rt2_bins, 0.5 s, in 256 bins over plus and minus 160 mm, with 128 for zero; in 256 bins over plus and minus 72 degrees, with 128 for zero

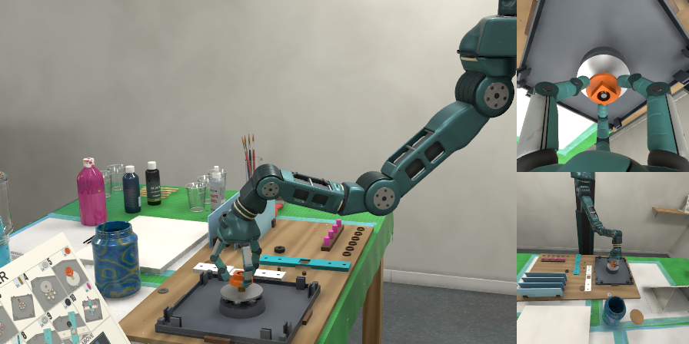R 587 297 105, 0 0 -100, -98 -17 0, 49, tips 0 -32 152, 29 17 152, -29 17 152. Base. Camera 5 1700 753, 34 -90 -25, -94 -35 -3

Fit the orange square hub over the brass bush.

0 128 128 119 128 128 128 196 128 128 128 128 128 128 128 128 128 128 128 128
